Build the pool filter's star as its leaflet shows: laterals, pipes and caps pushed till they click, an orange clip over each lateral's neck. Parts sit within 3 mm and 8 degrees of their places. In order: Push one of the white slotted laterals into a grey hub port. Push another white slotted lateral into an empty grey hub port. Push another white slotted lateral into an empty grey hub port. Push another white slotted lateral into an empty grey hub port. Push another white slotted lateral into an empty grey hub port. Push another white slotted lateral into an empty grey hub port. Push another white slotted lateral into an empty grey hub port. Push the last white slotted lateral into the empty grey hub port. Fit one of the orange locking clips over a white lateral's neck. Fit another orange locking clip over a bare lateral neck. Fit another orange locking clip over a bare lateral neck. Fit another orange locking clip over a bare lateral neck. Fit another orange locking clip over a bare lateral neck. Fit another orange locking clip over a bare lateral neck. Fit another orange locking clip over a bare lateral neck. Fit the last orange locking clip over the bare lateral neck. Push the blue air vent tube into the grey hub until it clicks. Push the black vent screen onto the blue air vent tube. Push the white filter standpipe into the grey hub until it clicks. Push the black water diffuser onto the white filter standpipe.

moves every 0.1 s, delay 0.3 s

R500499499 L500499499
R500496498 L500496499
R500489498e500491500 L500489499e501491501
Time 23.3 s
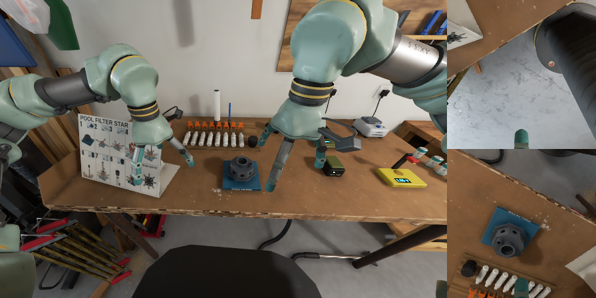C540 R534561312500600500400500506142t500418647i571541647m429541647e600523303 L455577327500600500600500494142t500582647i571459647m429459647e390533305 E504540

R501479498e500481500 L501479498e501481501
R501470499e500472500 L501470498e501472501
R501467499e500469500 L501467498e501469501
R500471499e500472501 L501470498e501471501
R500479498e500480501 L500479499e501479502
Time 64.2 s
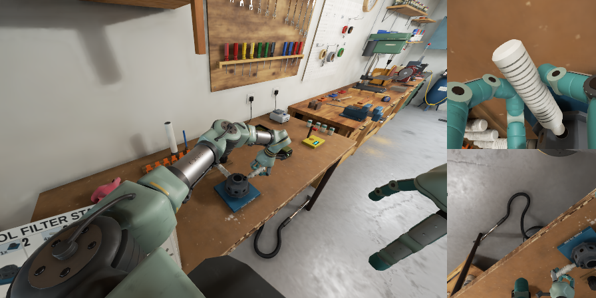C536 R574563278500600500421500561142t500418647i571541647m429541647e623525233 L543639394479595523557531424017t500525646i505489640m495489640e497559347 E538536

Li479521480m523521476
L496499498
L494499497
L492499496500499500500
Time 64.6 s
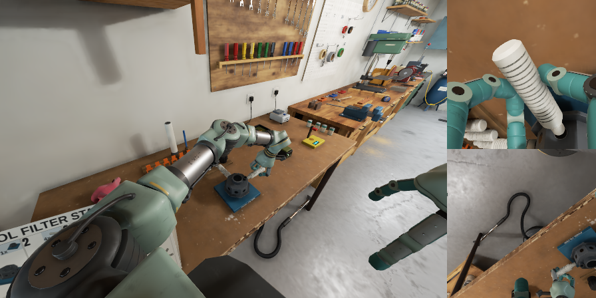C536 R574563278500600500421500561142t500418647i571541647m429541647e623525233 L543639394479595523557531424017t500525646i505489640m495489640e496559347 E538536

L492499495
L492498494
L492498493
L492498494
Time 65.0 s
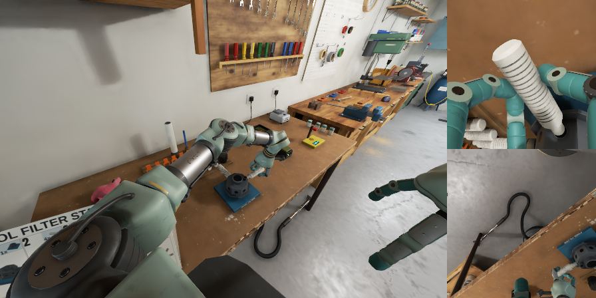C536 R574563278500600500421500561142t500418647i571541647m429541647e623525233 L541639393479595523557531424017t500525646i505489640m495489640e495559348 E538536

L492499494
L492499494
L492499493
L492498493
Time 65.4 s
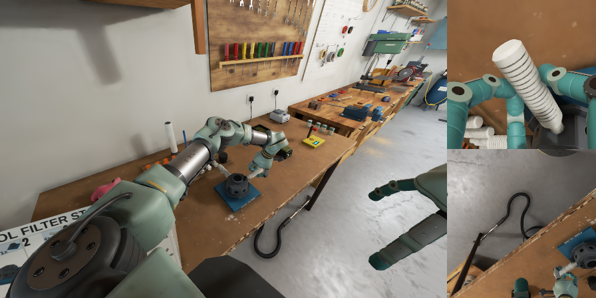C536 R574563278500600500421500561142t500418647i571541647m429541647e623525233 L539639392479595523558531424017t500525646i505489640m495489640e492558349 E538536

L492498494
L492498494
L494498495
L495499495500500500500
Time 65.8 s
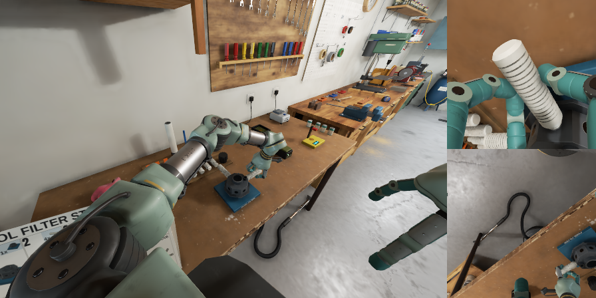C536 R574563278500600500421500561142t500418647i571541647m429541647e623525233 L537639390479595523558531424017t500525646i505489640m495489640e489557350 E538536

hold
L495498496
L498497498500500500500
L498498498
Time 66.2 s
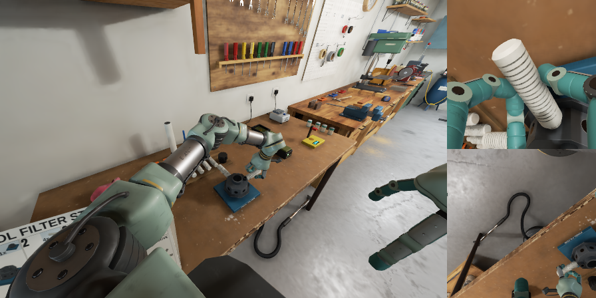C536 R574563278500600500421500561142t500418647i571541647m429541647e623525233 L536639389479595523558531424017t500525646i505489640m495489640e487556350 E538536

hold
hold
R499499499
hold
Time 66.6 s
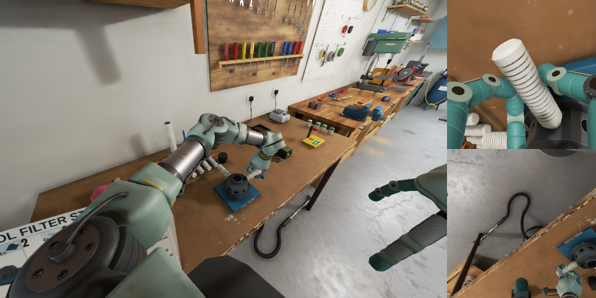C536 R574563277500600500421500561142t500418647i571541647m429541647e623525233 L536639389480595523558531425017t500525646i505489640m495489640e487556350 E538536

hold
L495500497
L491502494499501501500
L489503493499501502500
L486504491
L486504491498501502500
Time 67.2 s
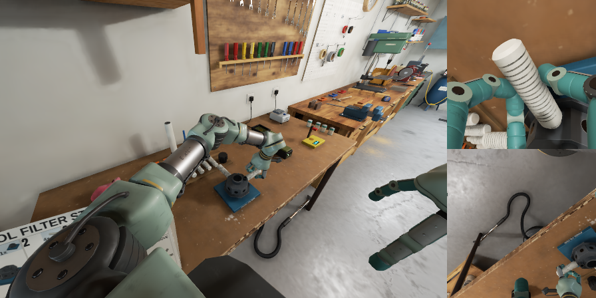C536 R574563278500600500421500561142t500418647i571541647m429541647e623525233 L537639389480595523558531424017t500525646i505489640m495489640e487556350 E538536

L487504491i478520479m522520478
L490502493498500501500
L495499497499499501500
L498497499499498500500
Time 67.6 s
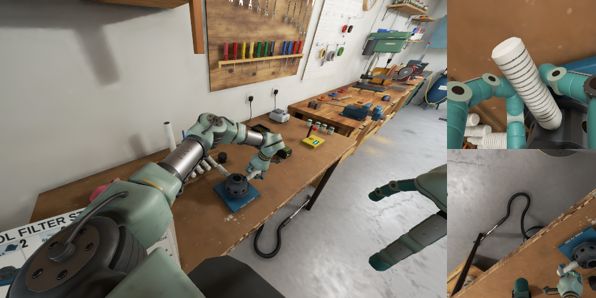C536 R574563277500600500421500561142t500418647i571541647m429541647e622525232 L535640389480595524557531424017t500526646i506490640m496489640e485556350 E538536

L500496501
L500497500i478520480m521520479
hold
hold
